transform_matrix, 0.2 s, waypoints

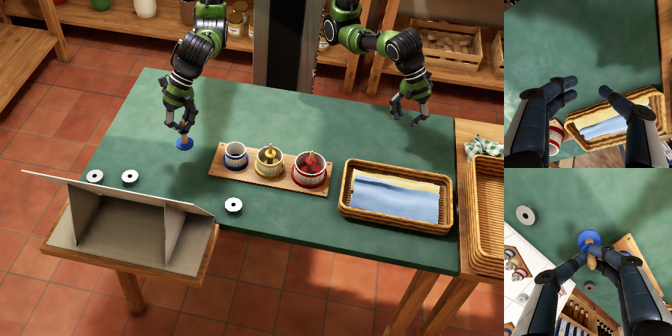R 571 -185 162, 0 0 -100, -85 53 0, 0, tips 0 -8 146, 12 9 146, -12 9 146. L 347 440 127, 0 0 -100, 50 86 0, 31, tips 0 25 145, 12 -23 146, -12 -23 147. Base. Camera 1524 223 1187, -63 -13 -76, -22 97 1
right matrix: -0.530 -0.848 0.000 0.571 -0.848 0.530 -0.005 -0.185 0.004 -0.003 -1.000 0.162; gripper: 0.000; thumb: 0.000 -0.008 0.146; index: 0.012 0.009 0.146; middle: -0.012 0.009 0.146
left matrix: -0.864 0.504 0.002 0.347 0.504 0.864 0.002 0.440 -0.001 0.003 -1.000 0.127; gripper: 0.031; thumb: 0.000 0.025 0.145; index: 0.012 -0.023 0.146; middle: -0.012 -0.023 0.147
base: 0.000 0.000 0.000

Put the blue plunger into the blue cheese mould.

right matrix: -0.470 -0.883 -0.003 0.563 -0.883 0.470 0.000 -0.148 0.001 0.003 -1.000 0.163; thumb: 0.000 -0.004 0.144; index: 0.012 0.006 0.145; middle: -0.012 0.006 0.145
left matrix: -0.864 0.504 0.003 0.347 0.504 0.864 0.002 0.440 -0.001 0.003 -1.000 0.127; index: 0.012 -0.024 0.147; middle: -0.012 -0.024 0.146
